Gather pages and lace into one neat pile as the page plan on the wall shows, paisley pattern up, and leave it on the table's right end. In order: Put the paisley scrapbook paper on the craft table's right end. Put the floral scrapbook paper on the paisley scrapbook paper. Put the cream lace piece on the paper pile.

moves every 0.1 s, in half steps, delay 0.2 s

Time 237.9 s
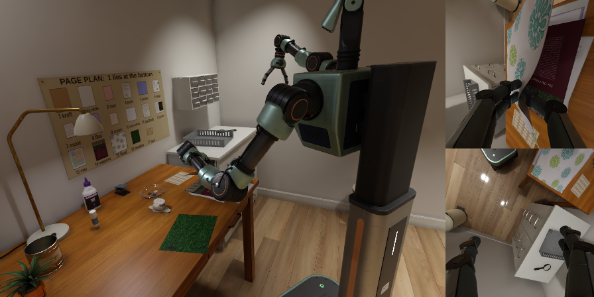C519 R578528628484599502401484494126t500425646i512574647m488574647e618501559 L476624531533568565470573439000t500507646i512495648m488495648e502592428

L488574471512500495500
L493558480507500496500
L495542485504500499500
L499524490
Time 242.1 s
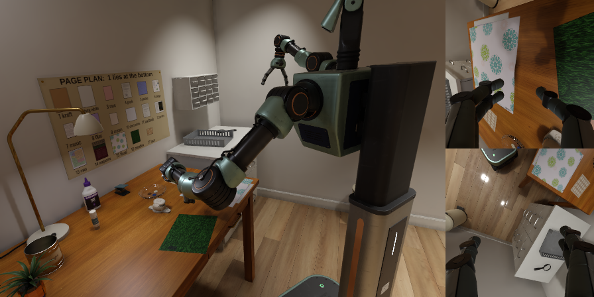C519 R578528628484599502401484494126t500425646i512574647m488574647e618501559 L461634494524582552469557424060t500539646i512462647m488462647e492576400

L496504393452480515500t500515500m500485499
L494510395452480515500
L497522400456482514500
L496536406462484511500
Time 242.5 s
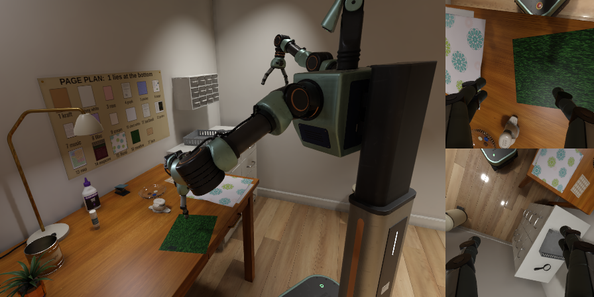C519 R578528627484599502401484494126t500425646i512574647m488574647e618501559 L459635473509596525476527407112t500565646i512436647m488436647e486557389

L497550426472488508500
L500558448483494504500
L501556467
L502548480
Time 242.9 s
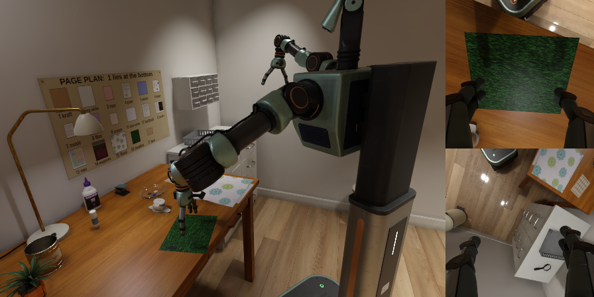C519 R578528628484599502401484494126t500425646i512574647m488574647e618501559 L458644456501600502484502401115t500567646i512435647m488435647e486554386

L502534487
L502522493
L502508496
L502504496t500499500
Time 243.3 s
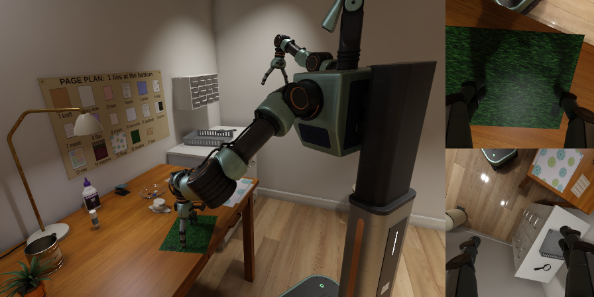C519 R578528628484599502401484494126t500425646i512574647m488574647e618501559 L458653452501600500485500401115t500567646i512435647m488435647e492565386

hold
hold
L500500497t500492500i500508500m500509500
L499498498t500488500i500512500m500512500
Li500512500m500513500
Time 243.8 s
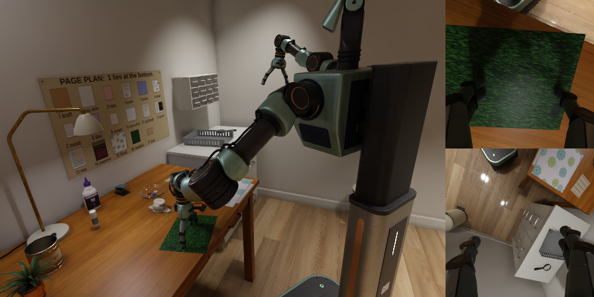C519 R579528628484599502401484494126t500425646i512574647m488574647e618501559 L458653452500600500485500401115t500567646i512434647m488434646e493566386

L503498497t500492500i500512500m500513500
Lt500494500i500513500m500513500
L502500499t500494500i500513500m500513500
L502498499t500493500i500513500m500513500
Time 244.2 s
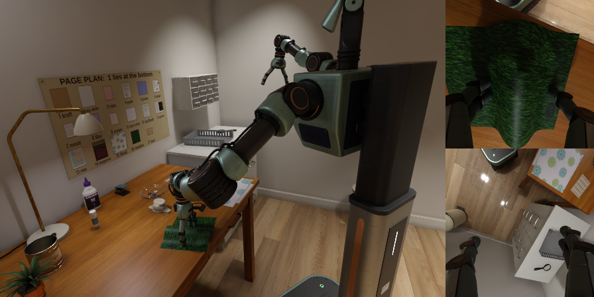C519 R578528628484599502401484494126t500425646i512574647m488574647e618501559 L458653451501600500485500401090t500556645i512448646m488449646e493565386

Lt500492500i500513500m500513500
L503494497t500491500i500512500m500512500
L503492497t500491500i500510500m500505500
L502486499t500491500i500505500m500504500
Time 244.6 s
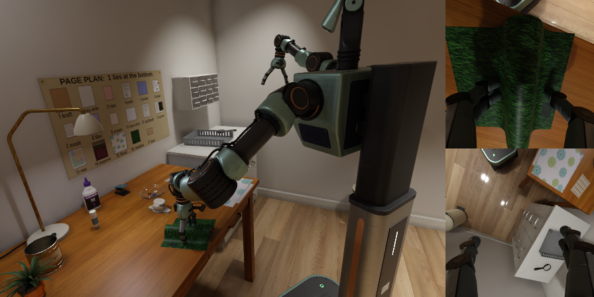C519 R578528628484599502401484494126t500425646i512574647m488574647e618501559 L458653452501600500485500401068t500548645i512462646m488463646e493565386

L502480499t500488500i500504500m500504500
L502474499t500496500i500501500m500500501
L504468502t500498500i500504500m500503500
L505458515t500499500i500505500m500504500
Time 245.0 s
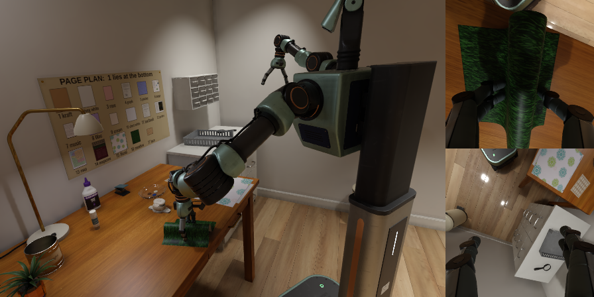C519 R578528628484599502401484494126t500425646i512574647m488574647e618501559 L458650451501600500485500401050t500536646i512470646m488469646e491562385

L503444529
L505426543t500497500i500504500m500504500
L507410554i500503500m500503500
L510404558t500497500i500503500m500503500
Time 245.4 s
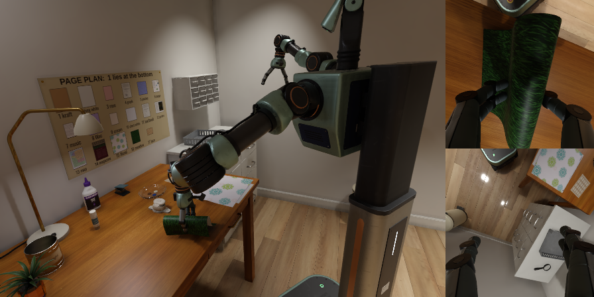C519 R578528628484599502401484494126t500425646i512574647m488574647e618501559 L458641455501600500485500401045t500535646i512474646m488472646e486554386

L508408553t500497500i500503500m500503500
L506422544
L506440535i500502500m500502500
L504458523m500502500
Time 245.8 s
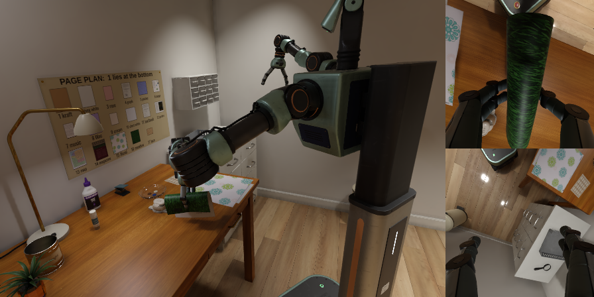C519 R578528628484599502401484494126t500425646i512574647m488574647e618501559 L459623467501600500485500401038t500532646i512477646m488476646e483553391

L503472513t500499500
L504486505i500501500
hold
hold
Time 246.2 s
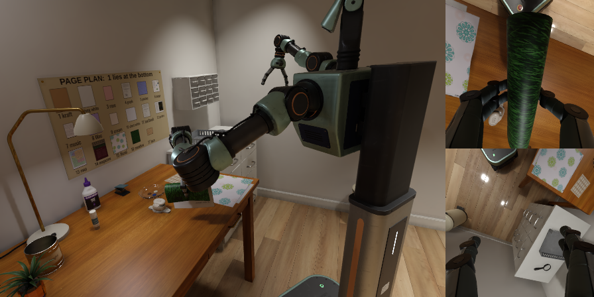C519 R578528628484599502401484494126t500425646i512574647m488574647e618501559 L459615472501600500485500401036t500531646i512479646m488478646e483558395

hold
hold
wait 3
B501498501
B504493503
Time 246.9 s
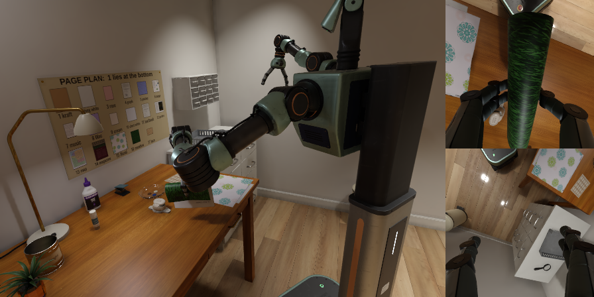C519 R578528628484599502401484494126t500425646i512574647m488574647e618501559 L459615472501600500485500401035t500531646i512479646m488478646e483559396

B509486506
B514478509
B520470513
B524463515
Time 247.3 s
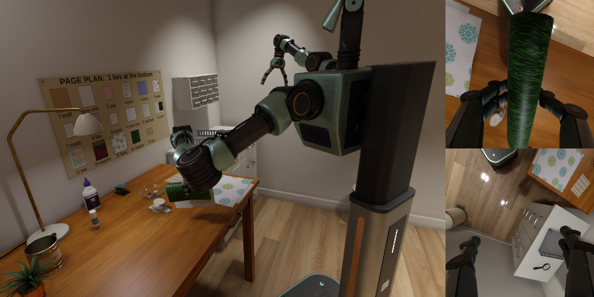C519 R578527630484599503401484493126t500425646i512574647m488574647e619501562 L461615473501600500486501401035t500531646i512479646m488478646e485559397

B528457518
B531452520
B534448523
B537444524
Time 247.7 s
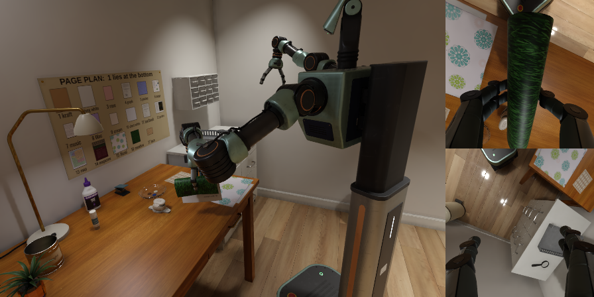C519 R578528647484599501402484489126t500425646i512574647m488574647e622501578 L468615484501600500490500400035t500531646i512479646m488478646e494559408

B539441526
B540439526
B541437527
B541438526
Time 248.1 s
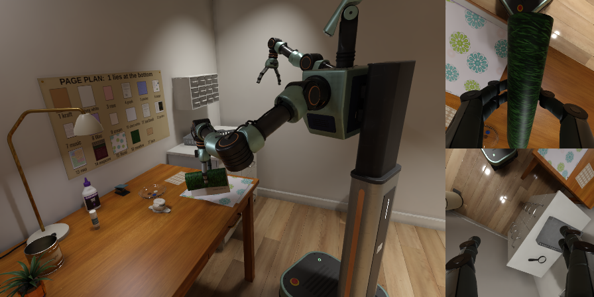C519 R575528669484599500403484482126t500425646i512574647m488574647e624501603 L477615499501600500497500400035t500531646i512479646m488478646e508559424

B540440526
B539441526
B536446524
B533450521
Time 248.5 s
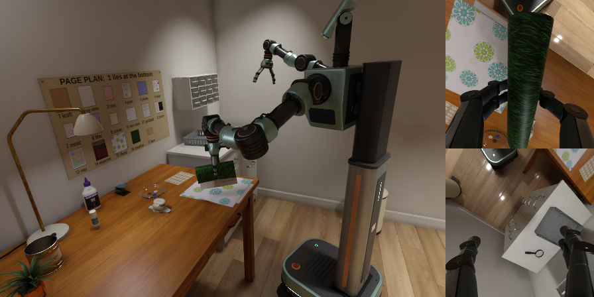C519 R571528694484599499405484474126t500425646i512574647m488574647e625501632 L487615517501600500505500400035t500531646i512479646m488478646e523559445

B531454520
B526460517
B522465515
B517472512
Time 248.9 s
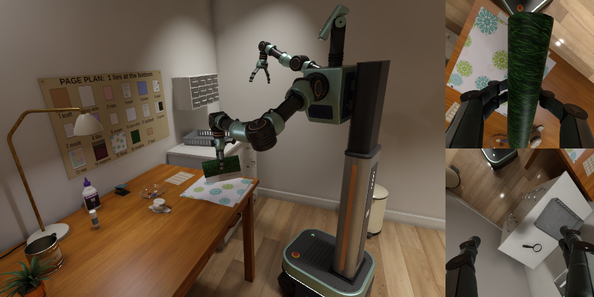C519 R566528714484599498406484469126t500425646i512574647m488574647e623501655 L493615532500600500511500401035t500531646i512479646m488478646e534558462

B513480509
B508487505
hold
hold
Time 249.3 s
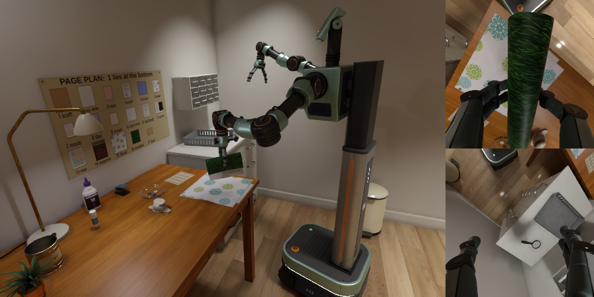C519 R564528724484599497407484466126t500425646i512574647m488574647e622501669 L496615540500600500514500401035t500531646i512479646m488478646e540558472

hold
hold
hold
hold
